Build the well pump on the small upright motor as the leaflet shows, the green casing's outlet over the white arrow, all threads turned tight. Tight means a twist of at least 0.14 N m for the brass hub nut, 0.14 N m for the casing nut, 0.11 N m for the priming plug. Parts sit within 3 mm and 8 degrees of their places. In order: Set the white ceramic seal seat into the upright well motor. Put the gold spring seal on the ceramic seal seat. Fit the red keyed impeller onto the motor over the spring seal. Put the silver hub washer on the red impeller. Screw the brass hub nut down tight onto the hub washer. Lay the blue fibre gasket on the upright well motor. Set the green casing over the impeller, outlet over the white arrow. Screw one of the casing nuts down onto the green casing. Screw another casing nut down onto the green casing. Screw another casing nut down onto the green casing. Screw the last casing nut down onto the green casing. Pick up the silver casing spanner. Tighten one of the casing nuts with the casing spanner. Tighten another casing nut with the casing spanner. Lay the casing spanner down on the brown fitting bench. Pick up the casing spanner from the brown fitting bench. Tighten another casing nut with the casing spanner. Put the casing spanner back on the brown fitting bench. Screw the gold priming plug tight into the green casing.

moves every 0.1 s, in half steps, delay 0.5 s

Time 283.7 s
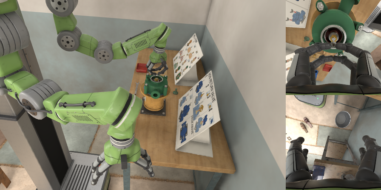C539 R490633326500600499599500515126t518418642i518582642m482582642r482418642e428596363 L527648489497599510404500472007t519511631i518488631m482493630r482506630e455611478

L533498529500502500500e532480512
L543500540500504500500e541478517
L548500543502504499500e544480517
L548504540502504499500
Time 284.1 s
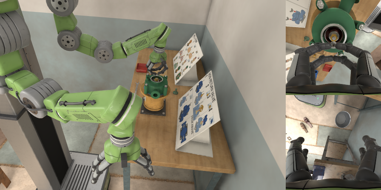C539 R490633325500600499599500515126t518418642i518582642m482582642r482418642e428596363 L527648490497599510404500472007t519511631i518488631m482493630r482506630e456611478

L535510528
L517516514500502497500
L504510507
hold
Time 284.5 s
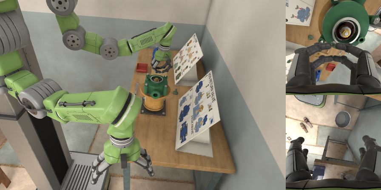C539 R490633326500600499599500515126t518418642i518582642m482582642r482418642e428596363 L536649498496599510403499474007t519511631i518488631m482493630r482506630e465606481

hold
hold
L498508494
L498514491
